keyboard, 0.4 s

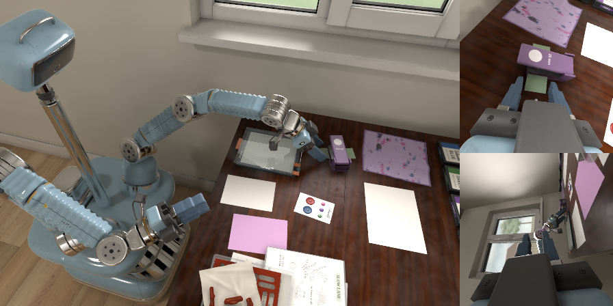R -72 631 418, 89 -21 39, 19 98 9, 26. L 285 718 679, 71 71 -1, -1 -1 -100, 54. Camera 1480, 0 73 68, 100 0 0

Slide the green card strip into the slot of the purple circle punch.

L> a10 r7 w1
